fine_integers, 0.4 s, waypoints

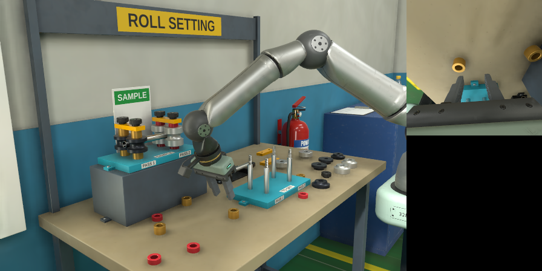R 403 -412 913, -42 0 -91, 0 -100 0, 41. Base. Camera 1135 193 1272, -72 -66 -20, -67 74 -3
40336,-41217,91291,30670,70,-6759,4100,0,0,0

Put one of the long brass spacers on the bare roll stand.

40630,-37975,90491,30681,67,-6776,4100,-50,-1,0
